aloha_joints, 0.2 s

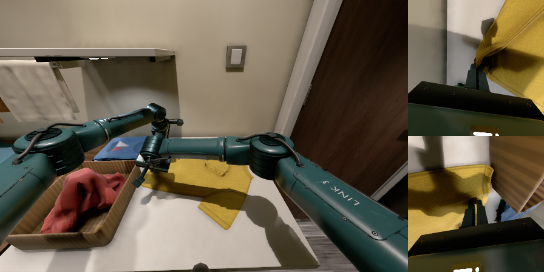R joints 87 -11 -98 67 -115 61 -89, 528 194 20, 45 29 -84, 0 95 32, 6. L joints 90 18 -96 48 83 -67 -58, 697 174 37, 38 0 -93, -93 1 -38, 3. Torso joints 256. Base. Head -1 31. Camera 118 -2 427, 85 -2 -52, -2 -100 0
[1.577, 0.317, -1.681, 0.845, 1.441, -1.164, -1.009, 0.02, 1.524, -0.189, -1.705, 1.161, -2.013, 1.064, -1.560, 0.05, 0.256, 0.000, 0.000, 0.000, -0.020, 0.548]

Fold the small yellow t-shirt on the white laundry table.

[1.593, 0.320, -1.722, 0.857, 1.440, -1.104, -0.984, 0.01, 1.513, -0.193, -1.710, 1.148, -2.005, 1.063, -1.568, 0.07, 0.254, 0.000, 0.000, 0.000, -0.020, 0.548]
